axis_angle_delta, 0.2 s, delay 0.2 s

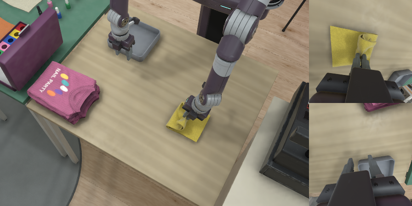R 403 -248 148, 0 1 -100, 0 -100 -1, 45. L 485 107 62, -1 -31 -95, 2 -95 31, 8. Base. Camera 1090 299 1300, -42 -24 -88, -50 87 0

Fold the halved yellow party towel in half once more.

right position: 0.0 0.0 0.0
left position: 0.0 2.3 -1.8; rotation: -0.99 -0.09 -0.13 3.2; gripper: 0.8
base: 0.0 0.0 0.0
